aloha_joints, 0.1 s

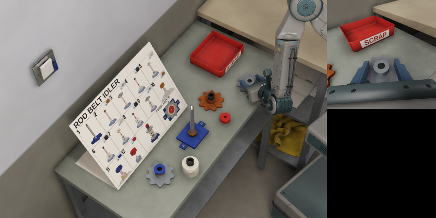R joints -18 49 38 136 -114 89 -13, 456 202 25, 86 -28 -43, -31 -95 -1, 56. Torso joints 454. Camera -399 1219 1621, 49 -35 -80, -64 -76 -6
[-0.310, 0.854, 0.660, 2.377, -1.998, 1.545, -0.232, 0.51, 0.454]

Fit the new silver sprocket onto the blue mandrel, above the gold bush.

[-0.309, 0.858, 0.655, 2.371, -2.004, 1.542, -0.235, 0.51, 0.454]
